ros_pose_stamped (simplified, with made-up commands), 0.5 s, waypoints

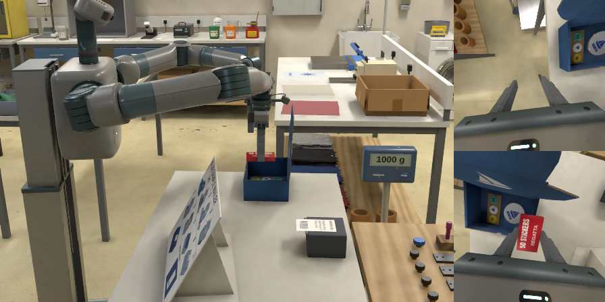R 615 13 972, -1 -1 -100, -10 -100 1, 58. L 624 390 962, 0 -1 -100, -16 -99 1, 65. Base. Camera 379 -1802 1617, 6 94 -33, 100 -7 -2
right_pose: {position: {x: 0.6152, y: 0.0131, z: 0.9715}, orientation: {x: 0.999, y: -0.048, z: -0.004, w: 0.004}}
right_gripper: {position: 0.0576}
left_pose: {position: {x: 0.6243, y: 0.3902, z: 0.9619}, orientation: {x: 0.997, y: -0.080, z: 0.001, w: 0.004}}
left_gripper: {position: 0.0654}
base: {forward: 0.0000, left: 0.0000, turn_left: 0.000}

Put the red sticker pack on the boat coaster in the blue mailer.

right_pose: {position: {x: 0.6447, y: 0.0815, z: 0.8747}, orientation: {x: 0.998, y: -0.057, z: 0.000, w: 0.000}}
right_gripper: {position: 0.0536}
left_pose: {position: {x: 0.6238, y: 0.3902, z: 0.9621}, orientation: {x: 0.997, y: -0.079, z: 0.001, w: 0.002}}
base: {forward: 0.0002, left: -0.0007, turn_left: 0.000}
